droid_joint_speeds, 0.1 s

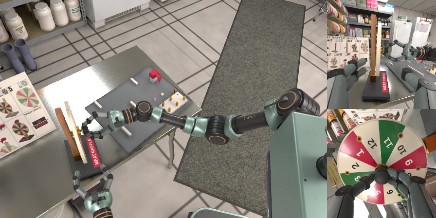R joints 31 5 64 89 -37 123, 771 -150 213, 82 57 0, -24 35 -90, 25, tips 0 -22 145, 12 20 146, -12 20 146. L joints 27 -4 71 78 -55 12, 695 16 216, 57 -82 -4, -82 -57 0, 69, tips 0 44 146, 12 -42 147, -12 -42 147. Torso joints 762. Base. Camera 438 333 1127, 6 -58 -81, -98 -20 8

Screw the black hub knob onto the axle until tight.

[0.01, 0.00, -0.03, 0.02, -0.01, 1.99, 0.92, 0.000, 0.000, 0.000, 0.000, 0.000, 0.000, 0.000, 0.000, 0.000, 0.00, 0.00, 0.00, 0.00, 0.00, 0.00, 0.45, 0.000, 0.000, 0.000, 0.000, 0.000, 0.000, 0.000, 0.000, 0.000, 0.000, 0.000, 0.000, 0.00]
